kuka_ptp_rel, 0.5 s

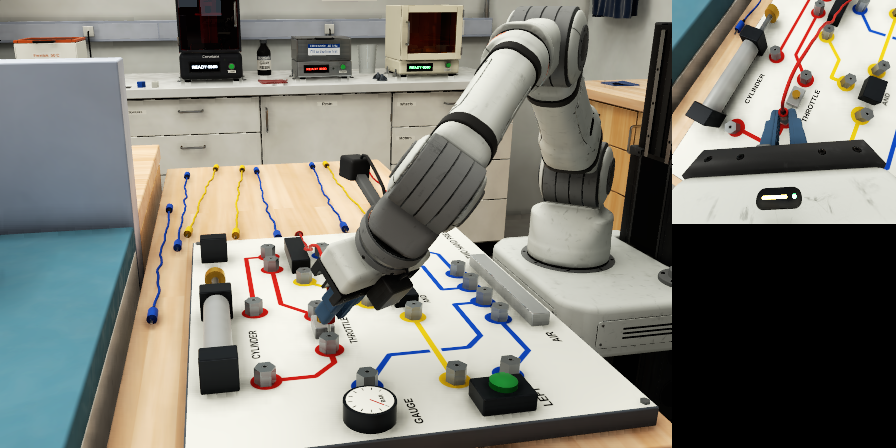R joints -50 49 62 -37 86 118, 575 398 77, 31 -55 -77, -87 -50 0, 12. Torso joints 393. Base. Camera 701 1074 402, -18 -93 -31, -98 19 0

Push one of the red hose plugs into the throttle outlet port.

PTP_REL {A1 0.01, A2 0.74, A3 0.41, A4 -0.05, A5 -0.90, A6 0.66}
GRIP(0.0)
